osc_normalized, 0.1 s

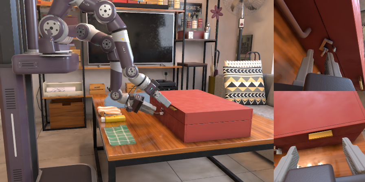R 546 -209 172, 74 2 -67, 2 -100 -1, 87. L 544 -37 81, 89 -19 -41, 25 -54 80, 25. Base. Camera 173 -1239 423, 22 96 -18, 97 -23 0

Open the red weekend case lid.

[0.007, -0.003, -0.011, 0.000, 0.000, 0.000, -0.86, -0.005, 0.018, 0.007, -0.035, 0.063, 0.065, 0.47, 0.000, 0.000, 0.000]
